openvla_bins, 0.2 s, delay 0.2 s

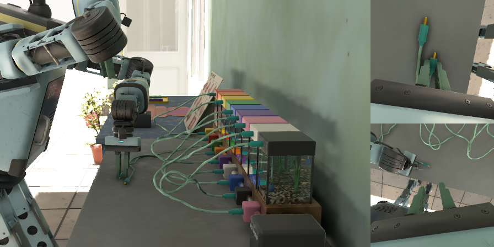R -220 -143 1376, 18 94 30, 50 17 -85, 30. L -207 164 1573, -3 100 2, -99 -3 14, 12. Base. Camera 1294, 1 -98 -19

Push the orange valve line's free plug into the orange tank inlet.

128 128 128 128 128 128 70 130 104 113 128 124 127 0 128 128 128
